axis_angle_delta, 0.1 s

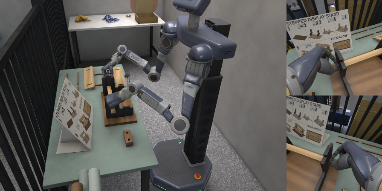R 493 -260 134, 4 47 -88, 100 -3 3, 0, tips 20 37 124, 17 57 124, 7 45 63, -10 42 57, -22 42 51. L 501 36 134, 2 -49 -87, -100 3 -4, 0, tips 18 -37 124, 17 -58 125, 7 -45 63, -10 -43 56, -22 -42 51. Base. Camera 592 1148 916, -20 -81 -55, -97 24 0

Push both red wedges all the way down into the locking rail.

right position: -0.1 0.1 -1.9; rotation: -0.15 0.99 0.06 1.9; thumb: -0.4 0.9 -0.3; index: 0.0 -0.8 -0.3; middle: 0.0 0.0 0.0; ring: 0.0 0.1 -0.1; little: 0.0 0.0 0.0
left position: -0.2 -0.2 -2.0; rotation: 0.48 0.87 -0.05 2.5; thumb: -0.2 -0.8 -0.3; index: 0.1 0.9 -0.3; middle: 0.0 0.0 0.0; ring: 0.0 0.0 0.0; little: 0.0 0.0 0.0
base: 0.0 0.0 0.0
